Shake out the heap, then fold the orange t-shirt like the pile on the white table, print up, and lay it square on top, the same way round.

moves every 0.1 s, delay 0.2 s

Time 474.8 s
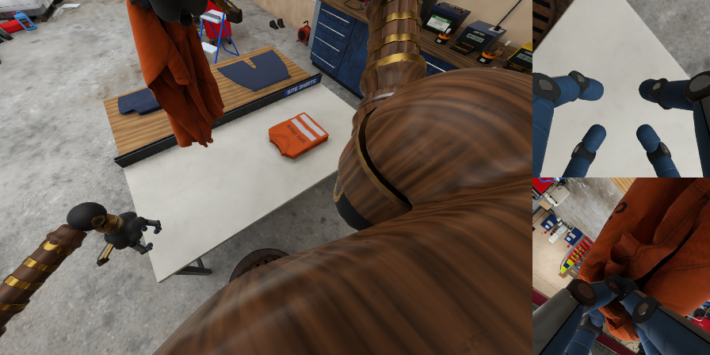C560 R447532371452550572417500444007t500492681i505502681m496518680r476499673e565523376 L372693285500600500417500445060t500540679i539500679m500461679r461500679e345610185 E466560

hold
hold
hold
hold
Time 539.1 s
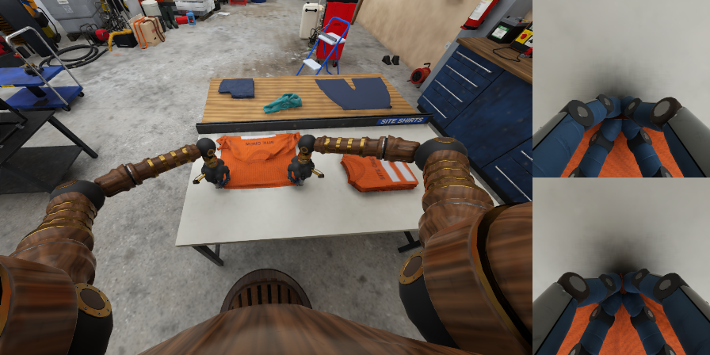C555 R544704384500600500400500492005t500488680i513501680m500513680r489502681e624593329 L437704379500600500400500491003t500510680i510499680m497488679r488496681e366610305 E495555

Ri458497464
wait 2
R500491500 L500491499
R500481501 L500482500
R500476502r546498461 L499476501r547504461e498487506
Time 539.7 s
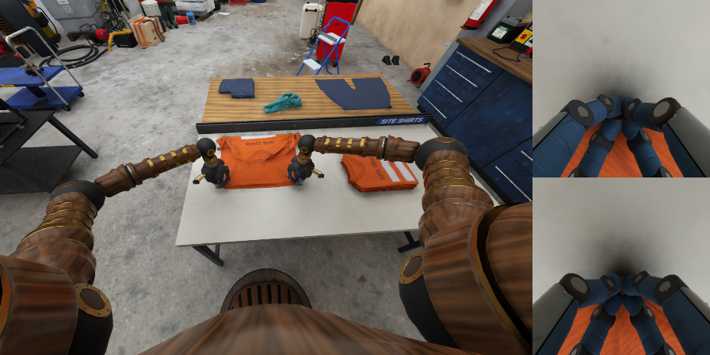C555 R544703384500600500400500492003t500489680i511503679m501512680r489502680e624593329 L437703379500600500400500491002t500510680i509499680m498488678r488496681e366610305 E495555

R500474503 L500475500
R500474503 L500474501
R500474504e498485506 L499473502
R500472504 L500473502
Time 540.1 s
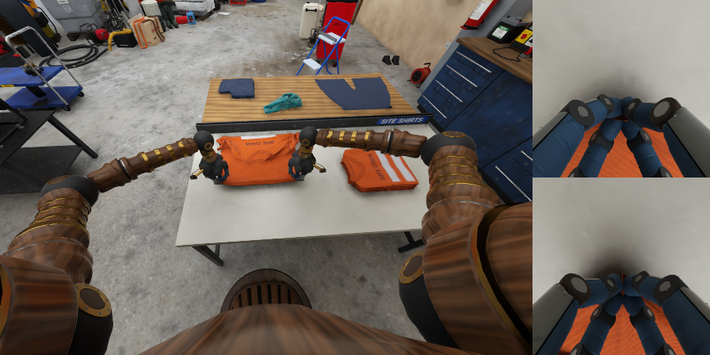C555 R544692386500600500400500492003t500489680i511503679m501512680r489502680e626587330 L437692380500600500400500491003t500510680i509499680m498488679r488496681e364604306 E495555

R500471504 L500472503
R500470505503500500500 L500470503503500501500e497484505
R500470505507500500500 L499469503506500501500e493484501
R500468506508500500500 L499468504508500501500e493486499
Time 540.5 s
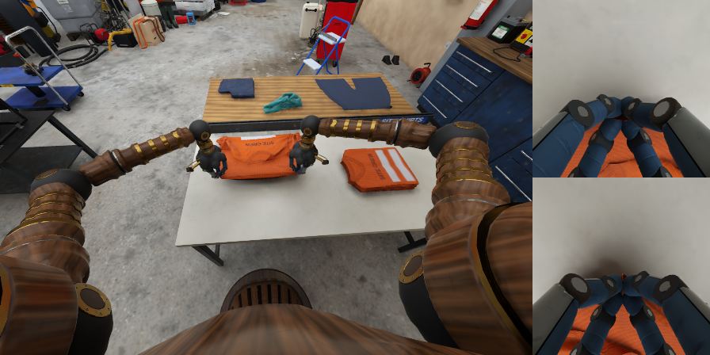C555 R544680388500600502400500492003t500489680i511503679m501512680r489502680e627580330 L437680382500600502400500491003t500510680i509500680m498488679r488496681e362598307 E495555

R500467507508500501500 L500468505508501501500e494488499
R499466509508500501500 L499466507508500501500e495485501
R500466510508500500500 L499466509508500500500e495485501
R500465511508500500500 L499465510508500500500e497485502
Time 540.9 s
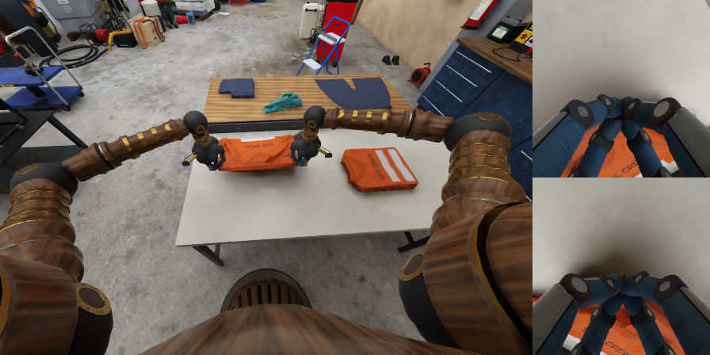C555 R543665393499599515400500492003t500489680i511503679m501512680r489502680e631572328 L436666385498599514400500492003t500510680i509500680m498488678r488496681e358592307 E495555

R499464511508500501500 L500464509508500501500e497484502
R500464511508500501500 L499463509508500501500e498483503
R500463511508500501500 L500463510508500501500e498484503
R500462512508500501500 L500462511508500501500e498483503
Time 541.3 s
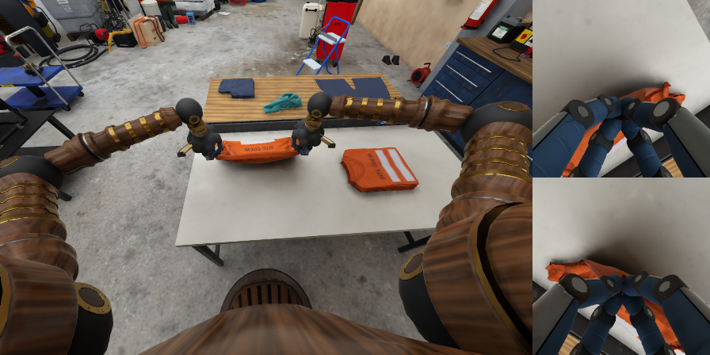C555 R543650398498596526400500492003t500489680i511503679m501512680r489502680e633564327 L436650390498597526400500492003t500510680i509500680m498488678r488496681e356584307 E495555

R500462512508500500500 L500461511508500501500
R499462511508500500500e500481499 L499462511508500501500
R500461511508500500500e501482498 L499462510508500500500t500466475
R500461511508500501500e500484498 L499461510508500500500
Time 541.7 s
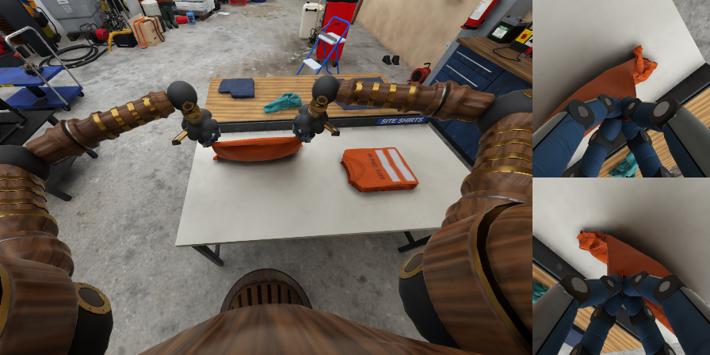C555 R543633404497593537400500492003t500489680i511503679m501512680r489502680e635555325 L436633396496593537400499491003t500510680i509500680m498488678r488496681e355576307 E495555

R500461510509500501500e501485497 L500461509508500501500
R500461509509500501500e500484497 L500461509508500501500
R500461508508500500500 L500461508509500501500
R500461507508500500500 L500462507509500501500
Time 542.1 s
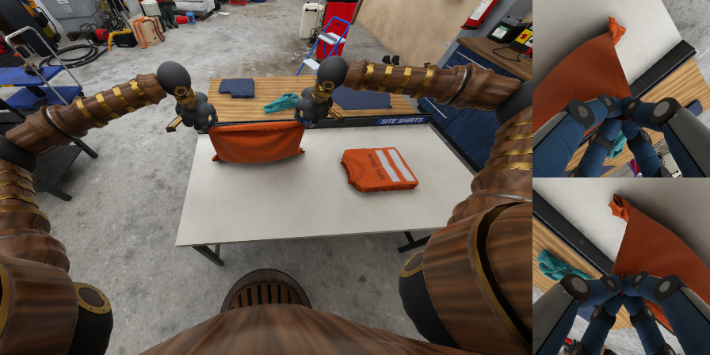C555 R543616410496587549400500492003t500490680i511503679m501512680r489502680e636547323 L436616401496588548400500491002t500510680i509500680m498488678r488496681e354569308 E495555

R500461507508500501500 L500461506508500501500
R500462506508500501500e500485496 L499462505508500501500e500483500
R500462504508500500500 L500462504507500500500e499482499
R500461504508500500500 L500461504507500500500
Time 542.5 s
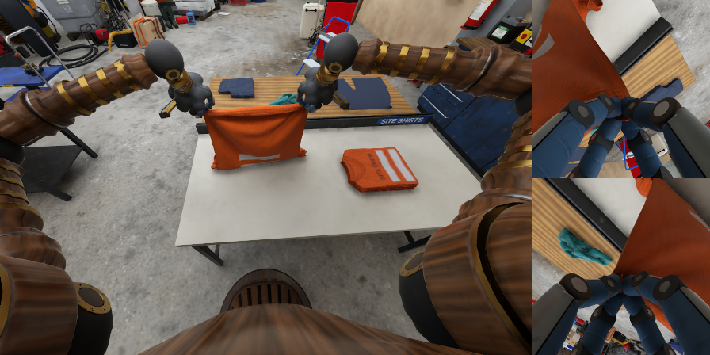C555 R543601413495582557400500492003t500490680i511503679m501512680r489502680e637543321 L436601404495582557400500491003t500510680i509500680m498488678r488496681e354564308 E495555

R500461504507500501500 L500461504507500501500
R500462505507500501500 L500462504507500501500
R501462505507500500500e499486496 L500462504507500501500
R501461504507500500500e498485496 L500461504508500501500e501483499
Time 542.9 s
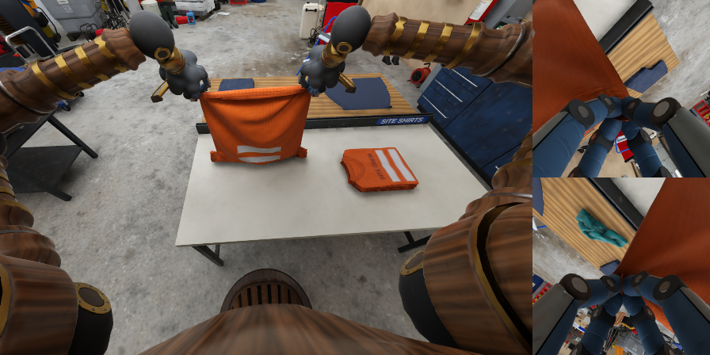C555 R543582416495574566400500492003t500490680i511503679m501512680r489502680e638534318 L436582407494575566400500491002t500510680i509500680m498488678r488496681e354554307 E495555

R500460503508500501500e499487496 L500460503508500501500e502483499
R500460503508500501500e498488497 L500460503507500500500e502485500
R500460503507500500500e497488497 L500460503507500500500e502486501
R500460503507500500500e497489497 L500461503507500501500e503485501
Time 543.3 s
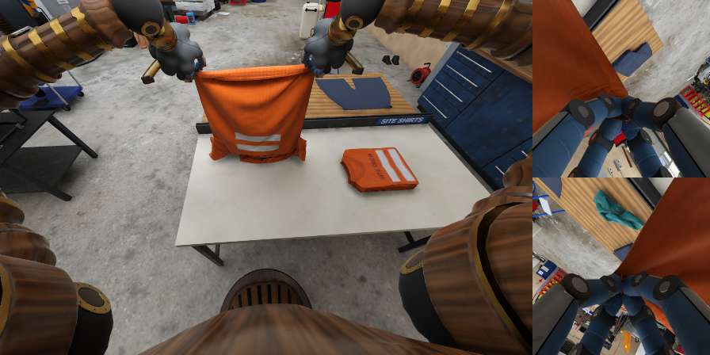C555 R543565419494567574400500492003t500490680i511503679m501512680r489502680e638528315 L436565410494567574400500492002t500510680i509500680m498489678r488496681e354546307 E495555

R500460503508500501500e497489497 L499460503508500501500e503485500
R500460503508500501500 L500460503508500501500e503487500
R500460502507500500500e497500503 L500460502507500501500e504486500
R500460501507500500500e497509508 L500459501507500501500e504486500
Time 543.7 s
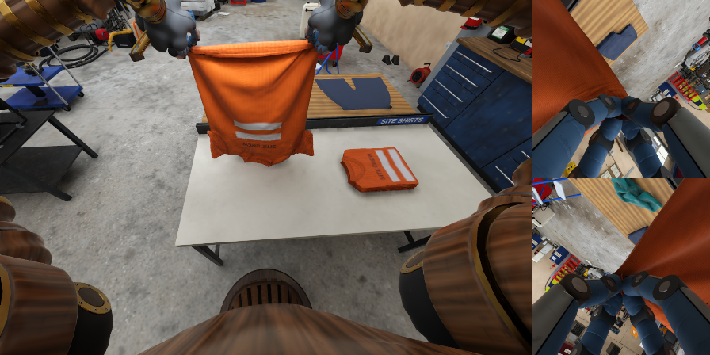C555 R543547421493559581400500492003t500490680i511503679m501512680r489502680e637522312 L436548412493559580400500492002t500510680i509500680m498489678r488496681e355539306 E495555

R500460501508500501500e497504506 L500459502507500500500e504486500
R501459502508501501500e496494501 L501460502508500500500e504486500
R501459501507501500500e496490499 L500460500508500501500
R499458499507500500500e495495502 L499459500508500501500
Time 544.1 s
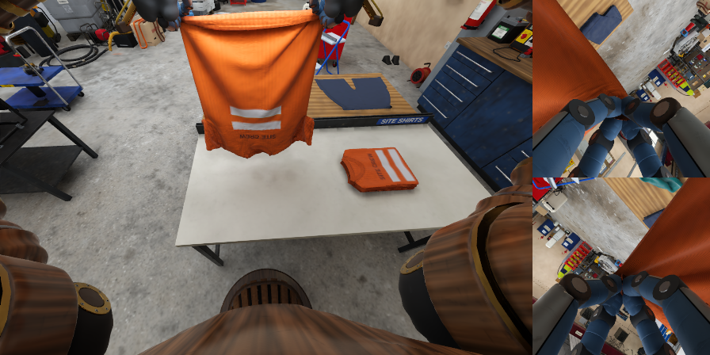C555 R543532422493551586400500492003t500490680i511503679m501512680r489502680e637523313 L436532414493552585400500492002t500510680i509500680m498489678r488496681e356534305 E495555

R499461499507500501500e495507510 L500461500507500501500
R500477499505500500500e496511511 L501476499
R501493500 L500492499502500500500
hold
